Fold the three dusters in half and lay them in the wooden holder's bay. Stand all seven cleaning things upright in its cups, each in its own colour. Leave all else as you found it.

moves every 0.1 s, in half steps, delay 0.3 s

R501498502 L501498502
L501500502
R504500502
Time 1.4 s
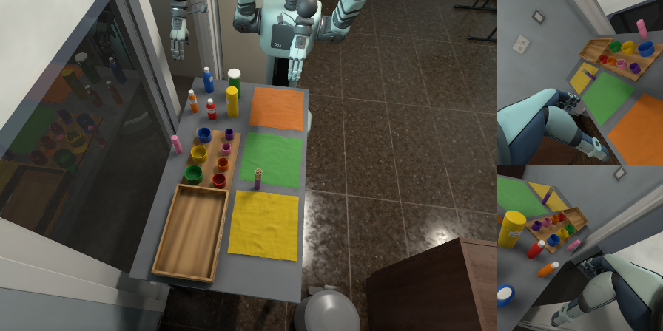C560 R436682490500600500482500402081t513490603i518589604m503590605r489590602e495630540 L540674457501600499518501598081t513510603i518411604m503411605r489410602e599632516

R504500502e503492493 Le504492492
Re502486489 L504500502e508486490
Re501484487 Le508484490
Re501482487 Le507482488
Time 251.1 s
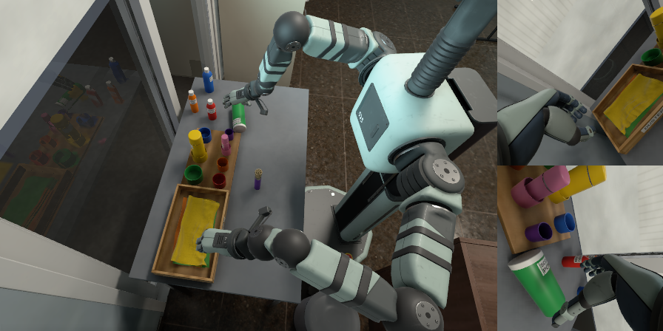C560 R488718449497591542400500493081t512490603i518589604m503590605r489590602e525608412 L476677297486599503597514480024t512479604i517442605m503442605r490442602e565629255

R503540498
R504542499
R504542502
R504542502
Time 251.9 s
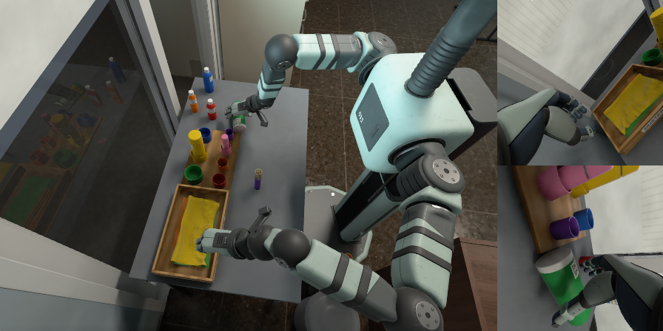C560 R489735448497591542400500493081t512490603i518587604m503589605r489590602e520624412 L476677297486599503597514480024t512479604i517442605m503442605r490442602e565629255

Rt501503501i500496501m500499500
Rt500498499i500497500m500499500
Rt500501499i500495500m500496500r500496500
Rt500502499i500496500m500495500r500495500
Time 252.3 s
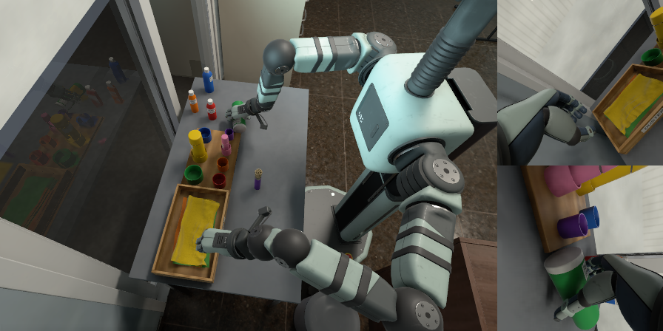C560 R489737448497591542400500493074t512496605i518582605m503584605r489584602e520626412 L476677297486599503597514480024t512479604i517442605m503442605r490442602e565629255

Rt500505500i500495500m500495500r500495500
Rt500506500i500495500m500495500r500495500
Rt500506500i500495500m500495500r500495500
Rt500505500i500495500m500495500r500495500
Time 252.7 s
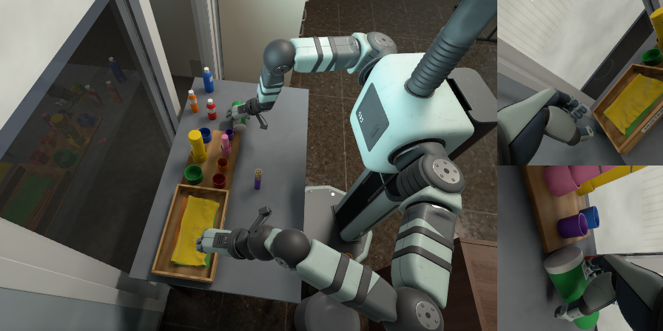C560 R489737448497591542400500493067t513498604i518576605m503579605r489579602e520626412 L476677297486599503597514480024t512479604i517442605m503442605r490442602e565629255

Rt500505500i500495500m500495500r500495500
Rt500502500i500495500m500495500r500495500
Rt500500501i500499500m500495500r500495500
Rm500495500r500495500
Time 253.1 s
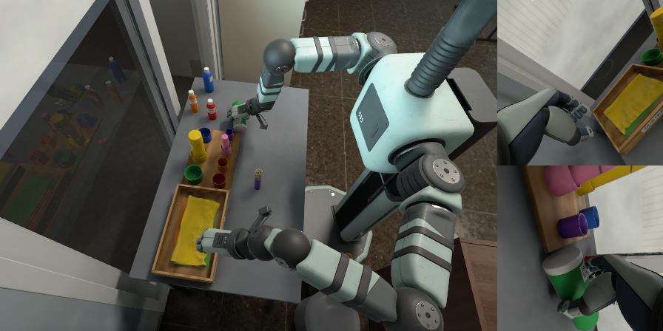C560 R489737448497591542400500493055t513504604i518570605m503573605r489572602e520626412 L476677297486599503597514480024t512479604i517442605m503442605r490442602e565629255

Ri500501500m500495500r500495500
Rt500504500i500498500m500499500
Rt500514499i500493499m500499499
Rt501524498i500488499m500496499r500498500
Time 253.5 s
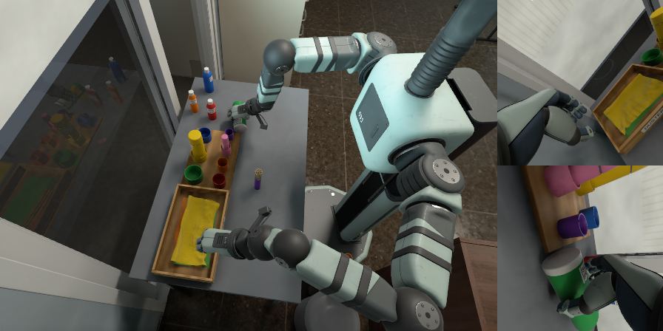C560 R489737447497591542400500493054t513503605i518570605m503568605r489567602e520626412 L476677297486599503597514480024t512479604i517442605m503442605r490442602e565629255

Rt501524498i500488499m500494499r501497500
Rt500524497i499487498m500493499
Ri499486498
Rm501493499r500496499
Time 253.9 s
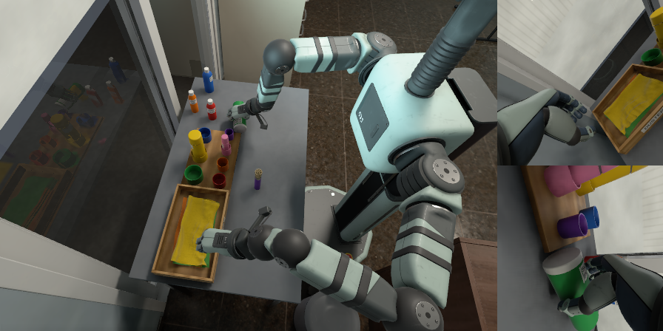C560 R489737448497591542400500493050t514505605i518568605m503568605r489566602e520626412 L476677297486599503597514480024t512479604i517442605m503442605r490442602e565629255

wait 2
R502492503496500501500
R503480505491500501500
R503464508486502500500
R503454508481502501500
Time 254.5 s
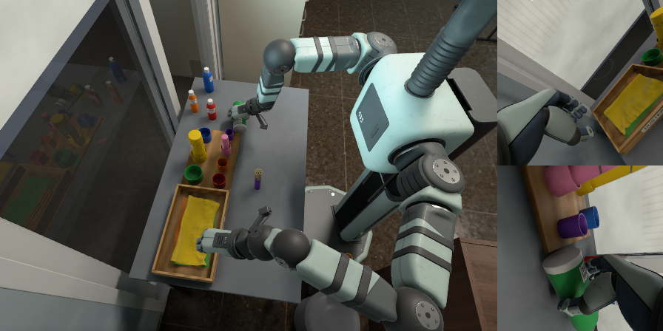C560 R489737448497591541400500493050t514505605i517568605m503568605r489566602e520626413 L476677297486599503597514480024t512479604i517442605m503442605r490442602e565629255

R504454509478502500500
R506464508476502500500
R503476508476502500500t498524497
R501484509477502501500
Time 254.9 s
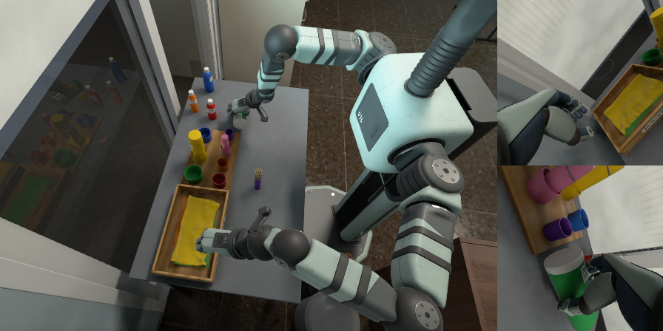C560 R489729449497595530400499495050t514505605i517568605m504568605r489566602e521616419 L476677297486599503597514480024t512479604i517442605m503442605r490442602e565629255

R501486509477500501500
R503486508474500501500
R503486508474502501500
R503486508477502501500
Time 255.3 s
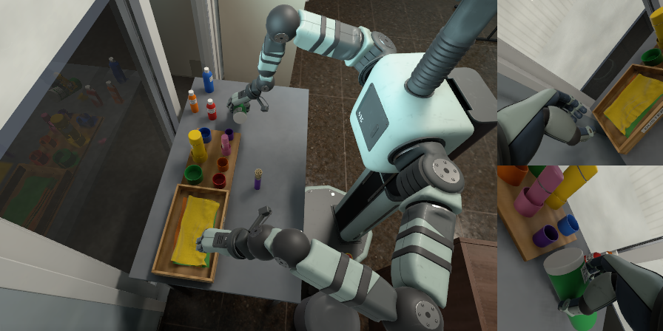C560 R489725450498599512400498496050t513505605i517568605m504568605r489566602e522611430 L476677297486599503597514480024t512479604i517442605m503442605r490442602e565629255

R503486508477502501500
R503488508476502500500
R503488508474502501500
R503488508475502502500
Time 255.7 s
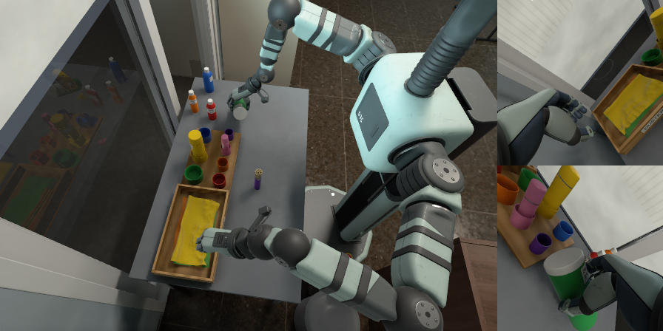C560 R489723450497600494400497498050t512505605i517568605m504568605r489566602e524610442 L476677297486599503597514480024t512479604i517442605m503442605r490442602e565629255

R503488508477502501500
R503488508476502500500
R503490508476502500500
R503492508477502501500
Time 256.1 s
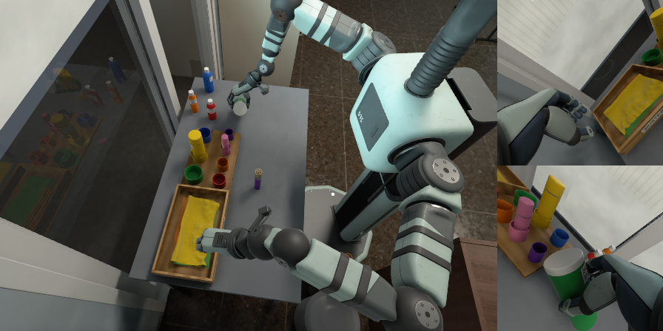C560 R489721451497597476400496500050t512505605i517568605m504568605r489566602e527612452 L476677297486599503597514480024t512479604i517442605m503442605r490442602e565629255

R503494508477502501500e509526535
R503494508476502500500
R503496508476502500500t501524497i500487498
R503500505477502501500
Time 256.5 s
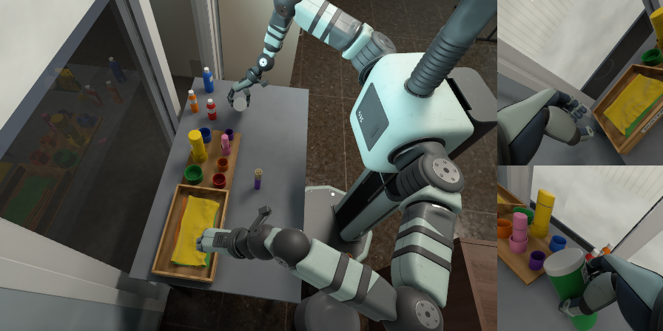C560 R489719453496591459400497502050t512505605i517568605m504568605r489566602e529615461 L476677297486599503597514480024t512479604i517442605m503442605r490442602e565629255

R503502508477502501500
R503502508475502502500
R503502508474502501500
R502502506476502500500
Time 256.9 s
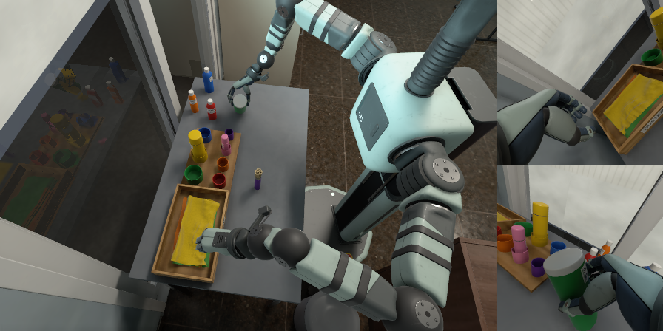C560 R489719454496582444400497504050t512505605i518568605m504568605r489566602e532621469 L476677297486599503597514480024t512479604i517442605m503442605r490442602e565629255

R502502506477502501500
R503502508477502501500
R504504507477502501500t502524497m500493498
R503504505477502501500e532548534
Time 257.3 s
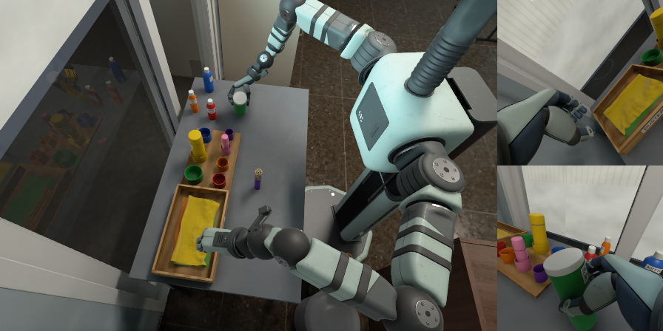C560 R489720455495571429400498506050t512505605i518568605m504568605r489566602e536630476 L476677297486599503597514480024t512479604i517442605m503442605r490442602e565629255

R503504505476502500500
R503502508476502500500e535550527
R502502506477502501500e533552521
R502502506481502501500
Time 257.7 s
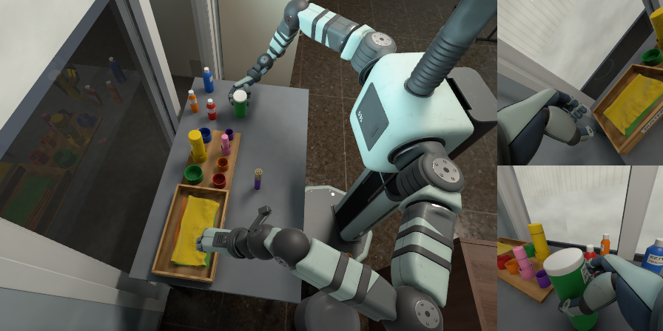C560 R489721456494557418400499507050t512505605i518568605m503568605r489566602e543640482 L476677297486599503597514480024t512479604i517442605m503442605r490442602e565629255

R502500503486500500500
R503500501489500502500e517526503
hold
hold
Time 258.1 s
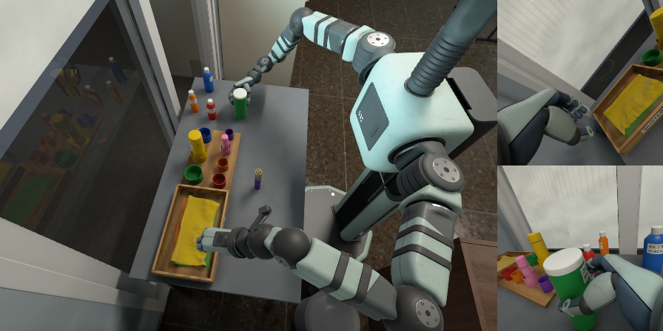C560 R489721457493544411400500508050t512505605i518568605m503568605r489566602e548649485 L476677297486599503597514480024t512479604i517442605m503442605r490442602e565629255

hold
hold
hold
R502496499
R502498499
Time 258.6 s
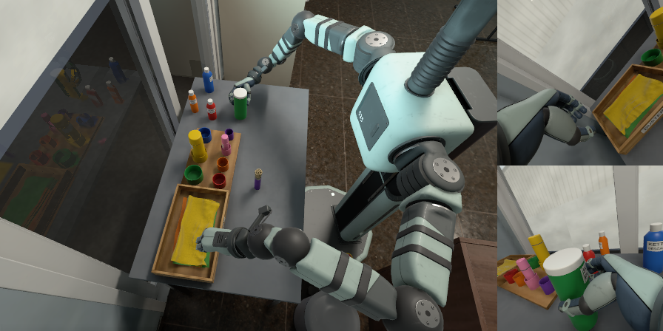C560 R489721457492542410400500508050t512505605i518568605m503568605r489566602e550651486 L476677297486599503597514480024t512479604i517442605m503442605r490442602e565629255

R502502499
R503504498e506506501
R503504498e507506503
R503502501e507506503
R503502501t503524497m500493499
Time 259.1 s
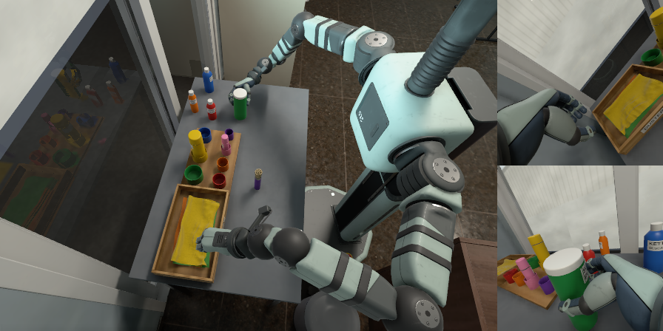C560 R489722457493542410400500508050t512505605i518568605m503568605r489566602e550652486 L476677297486599503597514480024t512479604i517442605m503442605r490442602e565629255

R503502501
R502502499
hold
R502500499
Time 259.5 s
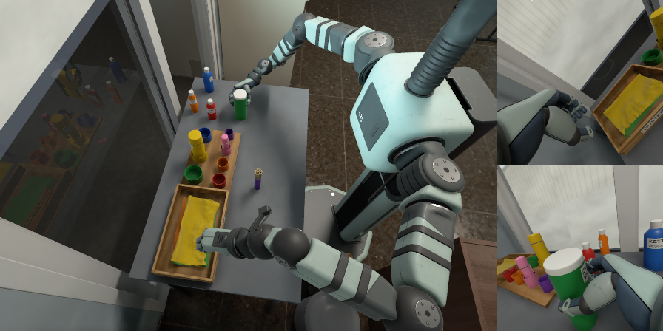C560 R489723457493542410400500508050t513505605i518568605m503568605r489566602e551653486 L476677297486599503597514480024t512479604i517442605m503442605r490442602e565629255

R502502499
R503502498
R502496499t500524497r500497500
R503496501
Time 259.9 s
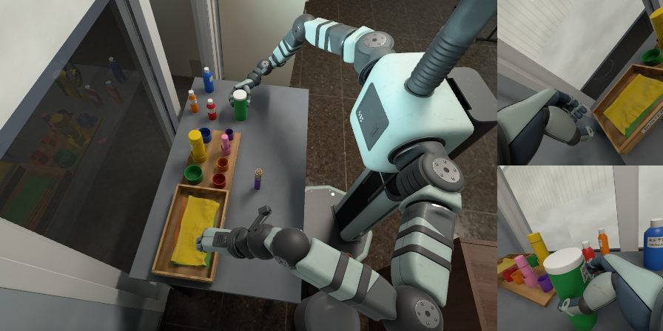C560 R489724457492542410400499508050t514505605i518568605m503568605r489566602e551654486 L476677297486599503597514480024t512479604i517442605m503442605r490442602e565629255

hold
hold
Rt499524497
hold
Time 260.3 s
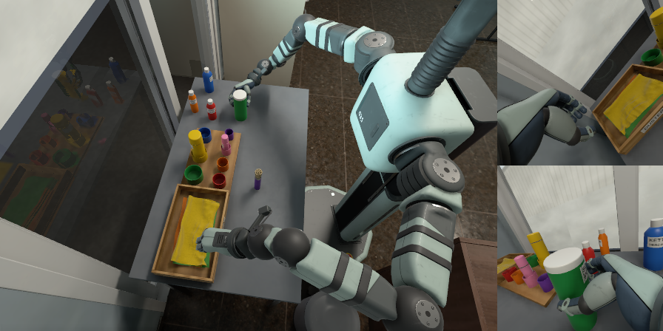C560 R489724457492542410400500508050t514505605i518568605m503568605r489566602e551654486 L476677297486599503597514480024t512479604i517442605m503442605r490442602e565629255

R502498499t499518498i500490499m500495499r500498500
Rt500506500i500497500m500498500r500499500
Rt501500500i500501500m500501500r500501500
Rt501500500
Rt501500500i500501500m500501500r500501500
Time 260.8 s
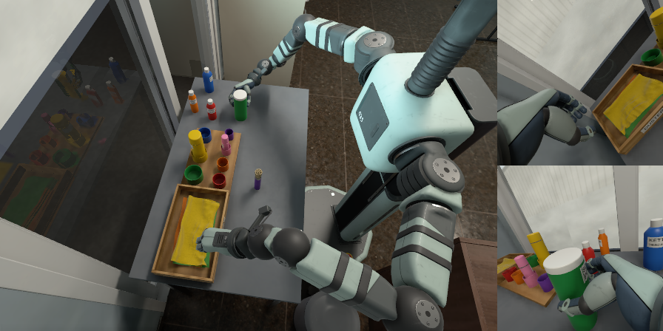C560 R489724457492542410400500508051t513504605i518568605m503568605r489566602e551654486 L476677297486599503597514480024t512479604i517442605m503442605r490442602e565629255

Ri500501500m500501500r500501500
Rt500498500i500503500m500503500r500503500
Rt500493500i500508500m500508500r500509500
Rt499489499i500512500m500512500r500514500
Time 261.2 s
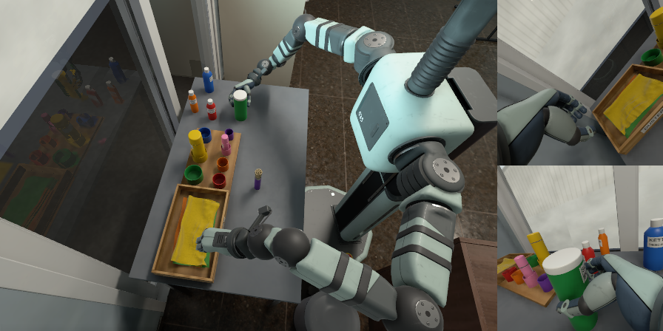C560 R489724457492542410400500508054t514503605i518569605m503569605r489567602e551654486 L476677297486599503597514480024t512479604i517442605m503442605r490442602e565629255

Rt499489498i500512500m500513500r501513500
Rt499494499i500507500m501510500r501511500
Rt499498500i500505500
Rt500501501
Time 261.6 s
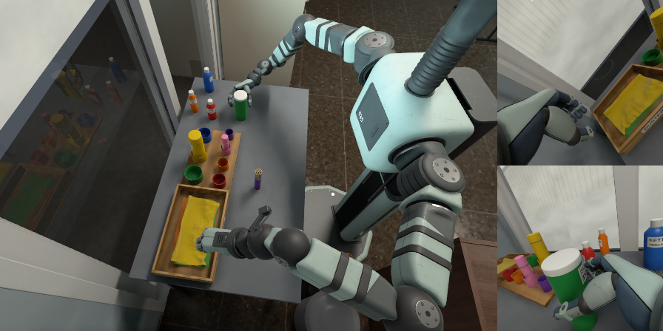C560 R489724457492542410400500508077t513492604i518582606m503581606r489580602e551654486 L476677297486599503597514480024t512479604i517442605m503442605r490442602e565629255

Rt500502501
Rt500501500i500501499m500501499r500502500
R502488499503500498500t500499500i500504499m500503500r500504500
R503478498506500498500
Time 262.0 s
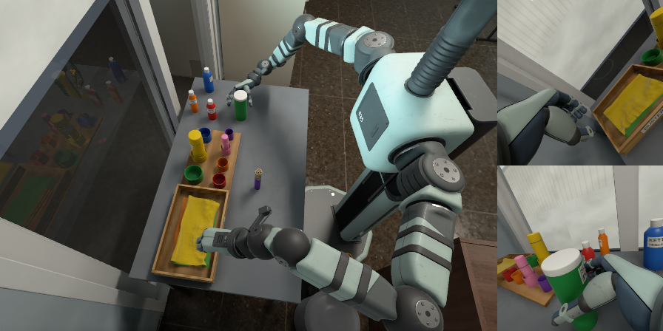C560 R489724457492542410400500508081t513491604i518585605m504587606r490586602e551654486 L476677297486599503597514480024t512479604i517442605m503442605r490442602e565629255

R503464498512500499500
R503454498518500498500t500499500
R504450495521500498500
R504454495522500500500
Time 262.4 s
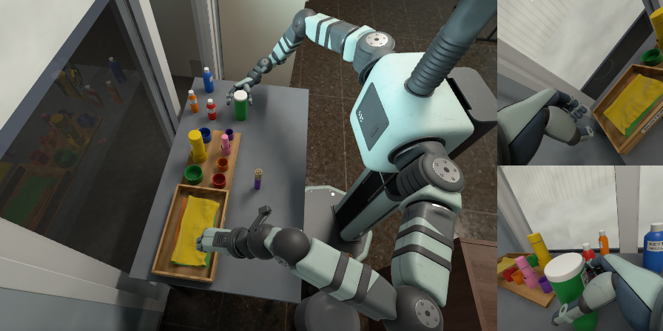C560 R489720457493546412400500508081t513490603i518588605m504590605r490590602e550646488 L476677297486599503597514480024t512479604i517442605m503442605r490442602e565629255

R502462496523500499500
R502468496522500497500
R502472496522500497500
R501474497523500499500
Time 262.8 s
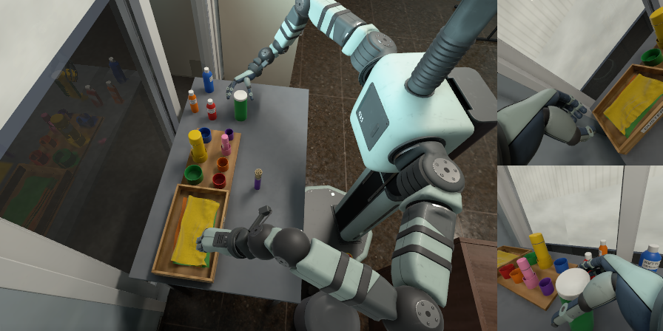C560 R490711457493560420400500509081t513489603i518588605m504590605r490590602e550628487 L476677297486599503597514480024t512479604i517442605m503442605r490442602e565629255

R501474497523500499500
R501474494522498497500
R501476494522500497500
R502480496522500497500
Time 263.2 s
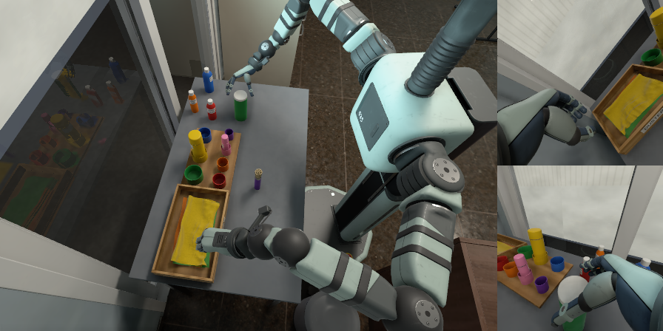C560 R490706457494573432400500509081t513489603i518588605m504590605r490590602e548614482 L476677297486599503597514480024t512479604i517442605m503442605r490442602e565629255

R502482496521500498500
R501484497522500500500
R501488497523500499500
R502490496522500497500
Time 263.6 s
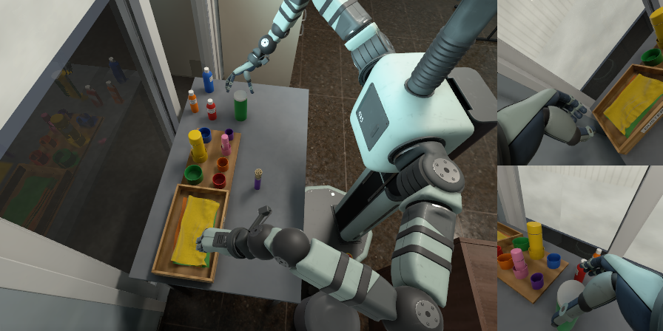C560 R490702456495583445400500509081t513489603i518588605m504590605r490590602e545604475 L476677297486599503597514480024t512479604i517442605m503442605r490442602e565629255

R502492496522500497500
R502494496522500497500
R501496497523498499500
R501496497523498499500
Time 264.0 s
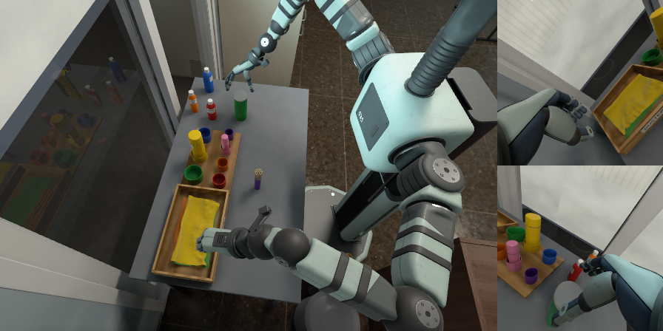C560 R490701456497591459400500509081t513489603i518588605m504590605r490590602e543597467 L476677297486599503597514480024t512479604i517442605m503442605r490442602e565629255

R501496497522500497500
R501496497522500497500
R502498496523500499500
R502498496523500499500
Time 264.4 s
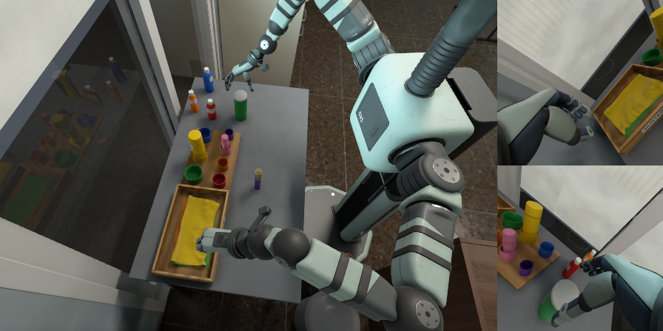C560 R490701456498597476400500508081t513489603i518588605m504590605r490590602e541592458 L476677297486599503597514480024t512479604i517442605m503442605r490442602e565629255

R502498496521500498500
R502496499518500498500
R502498499513500498500
R503498501510500500500
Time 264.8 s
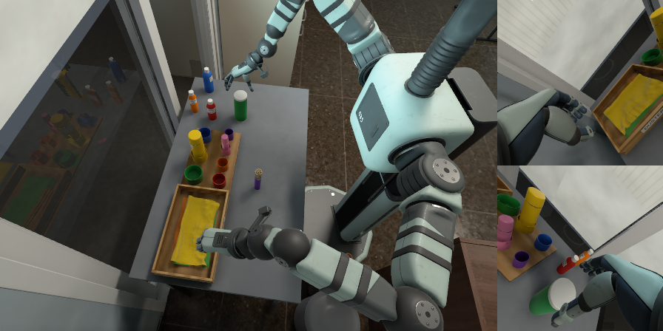C560 R490700456499600492400500508081t513489603i518588605m504590605r490590602e538589448 L476677297486599503597514480024t512479604i517442605m503442605r490442602e565629255

hold
R503498501502500499500
hold
hold
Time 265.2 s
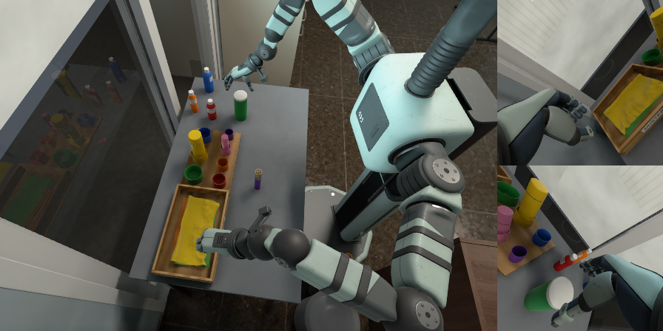C560 R490700456499600500400499508081t513489603i518588605m504590606r490590602e537588443 L476677297486599503597514480024t512479604i517442605m503442605r490442602e565629255

R501500502
hold
R503502501t500501500i500501500m500499500r500499500
R504506499
R506512498
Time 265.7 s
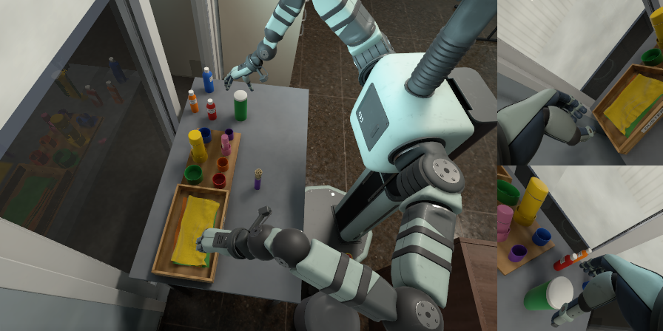C560 R490700456500600500400500508081t513489603i518588605m504590606r490590602e537588442 L476677297486599503597514480024t512479604i517442605m503442605r490442602e565629255

R506520498
R506526498
R506530501
R504530502
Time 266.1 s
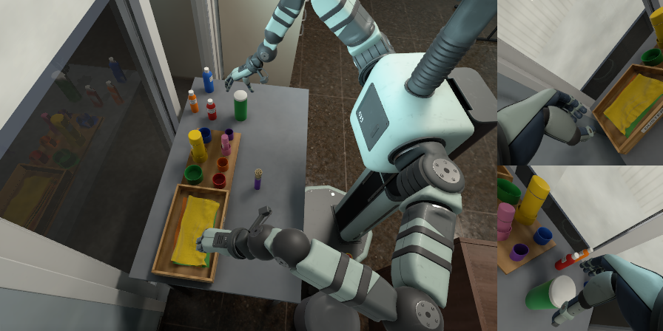C560 R490703455500600500400500508081t513490603i518589604m504589605r490589602e536590443 L476677297486599503597514480024t512479604i517442605m503442605r490442602e565629255

R503530501
R503530501
R503528501
R503522501t500504501i500494501m500497500r500497500
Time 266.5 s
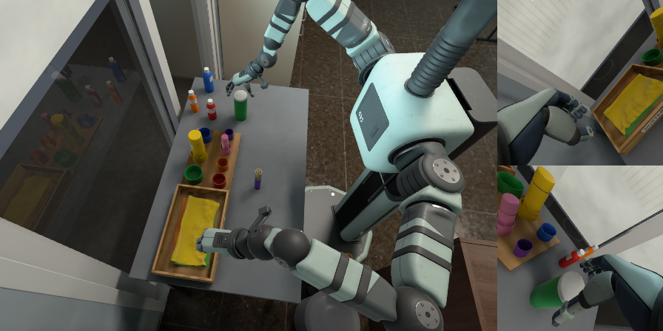C560 R491710455500600500400500508081t513490603i518589604m504589605r490589602e532596444 L476677297486599503597514480024t512479604i517442605m503442605r490442602e565629255

R501516502t500506501i500493501m500496500r500496500
R503510501t500505501m500496500r500496500
R503504501m500495500r500496500
Rt500498500m499500500r500496500
